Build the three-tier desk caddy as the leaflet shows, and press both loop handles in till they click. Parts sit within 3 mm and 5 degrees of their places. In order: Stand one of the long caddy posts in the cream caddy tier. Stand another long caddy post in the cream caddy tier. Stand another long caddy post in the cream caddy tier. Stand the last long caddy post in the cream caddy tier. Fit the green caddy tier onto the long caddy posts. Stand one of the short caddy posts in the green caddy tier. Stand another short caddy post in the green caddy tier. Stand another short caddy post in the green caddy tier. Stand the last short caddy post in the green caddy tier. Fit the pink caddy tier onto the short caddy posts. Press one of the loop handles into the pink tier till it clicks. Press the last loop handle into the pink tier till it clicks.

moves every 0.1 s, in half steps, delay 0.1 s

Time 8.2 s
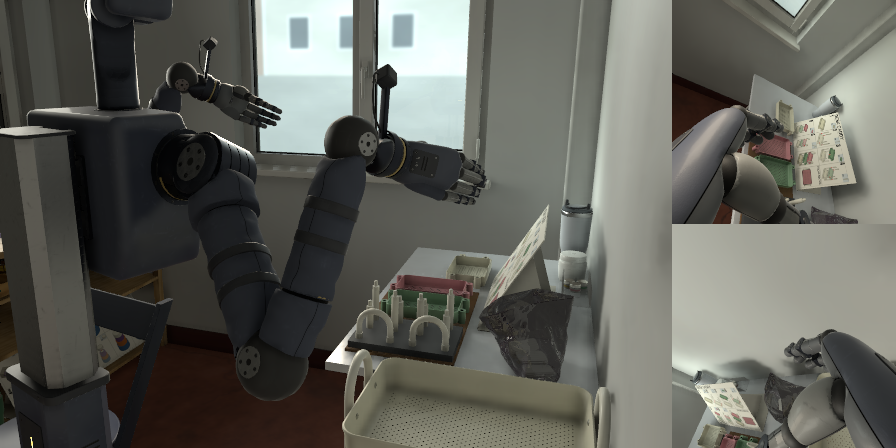C514 R544538498523528593594517471096t515488623i521606624m504606625r487607622l472604602e481594440 L460525641591533476484475404096t515512623i521394624m504394625r487393622l472396602e364565645

B565503534
B567503535
B569503534
B571503533
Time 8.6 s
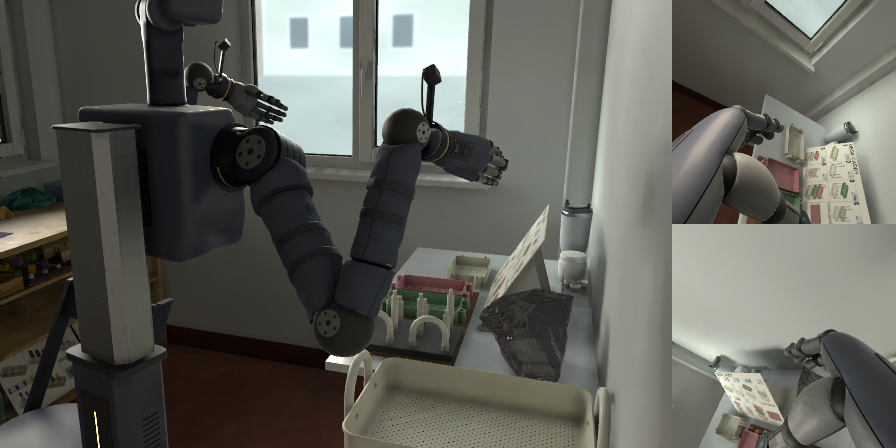C514 R562538537513528595597517482096t515488623i521606624m504606625r487607622l472604602e505594472 L463525669593533486495475403096t515512623i521394624m504394625r487393622l472396602e366566663

B572503535
B573503536
B574503537
B575503537
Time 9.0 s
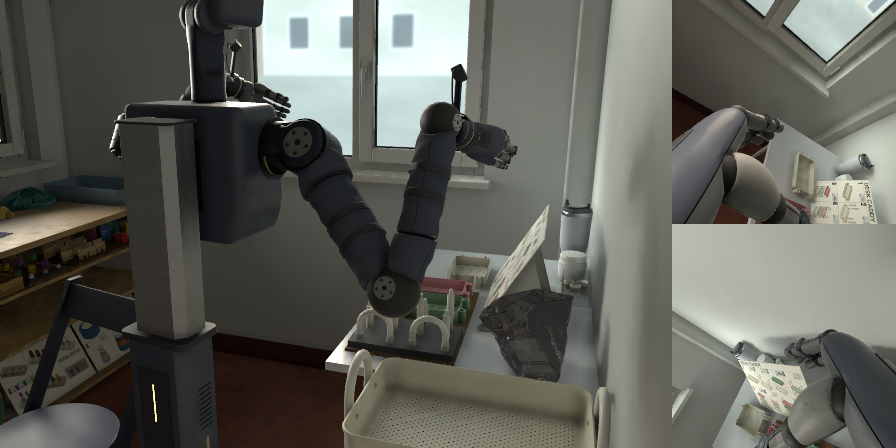C514 R577538580503528596598517492096t515488623i521606624m504606625r487607622l472604602e527594509 L464525701594533496505475403096t515512623i521394624m504394625r487393622l472396602e369565684

B576503537
B577503538
B577503538
B577503538
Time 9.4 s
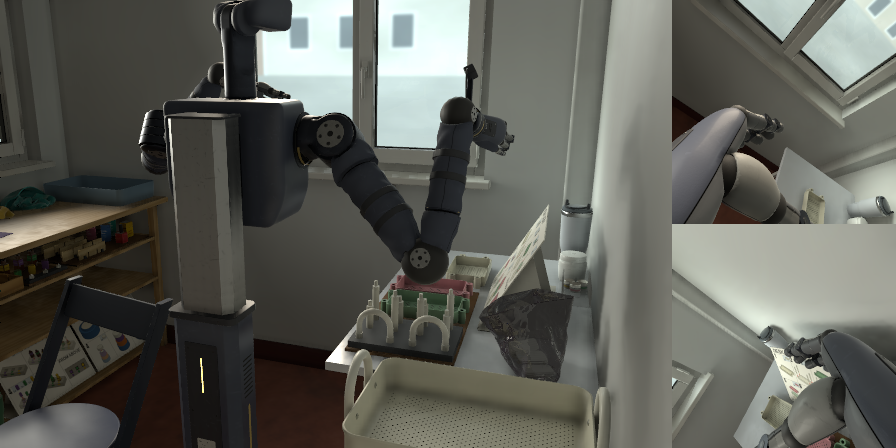C514 R587538627492528596598517504096t515488623i521606624m504606625r487607622l472604602e546594551 L461525734594533507516475405096t515512623i521394624m504394625r487393622l472396602e368565706

B576503538
B576503538
B575503538
B575503537
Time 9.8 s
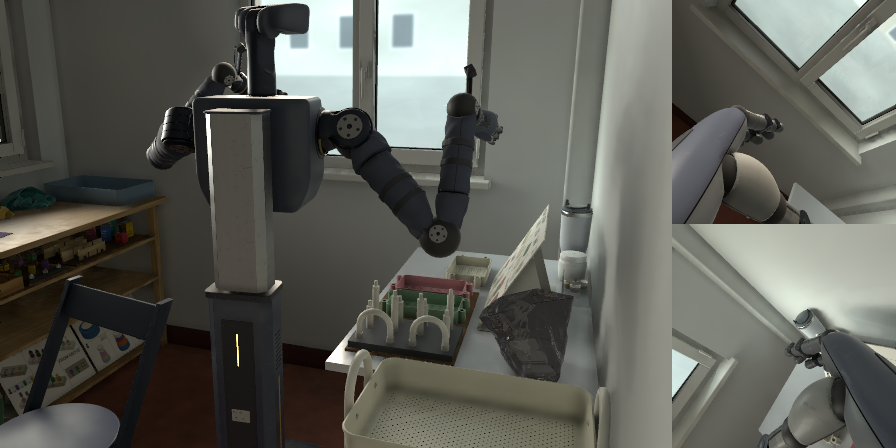C514 R592538675480528594597517515096t515488623i521606624m504606625r487607622l472604602e560594595 L454525767593533518527475407096t515512623i521394624m504394625r487393622l472396602e365565728

B574503537
L498500499 B572503536
B571503535
B569503533
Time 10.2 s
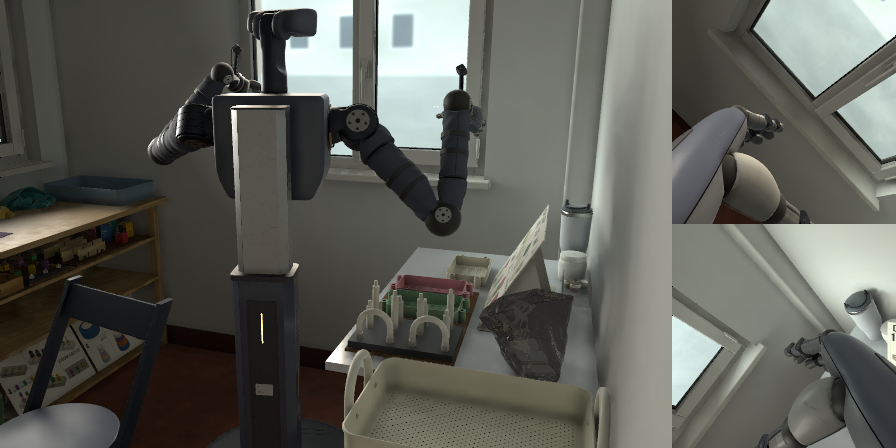C514 R591539723470528591595517526096t515488623i521606624m504606625r487607622l472604602e569594640 L444525798590533529538475411096t515512623i521394624m504394625r487393622l472396602e360565749

B567503533
B565502532
B563502530
B561502530
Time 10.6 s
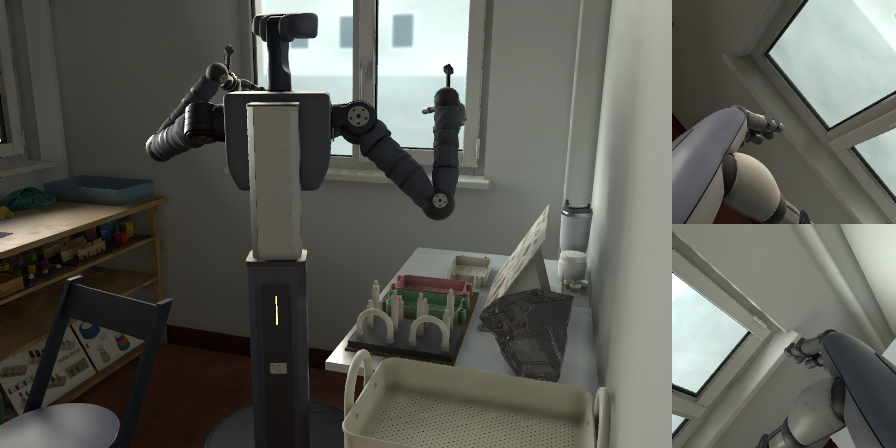C514 R585538766460528587592517536096t515488623i521606624m504606625r487607622l472604602e572594680 L431525825586533538547475415096t515512623i521394624m504394625r487393622l472396602e353566768

B558502529
B555502526
B553502525
B550501523
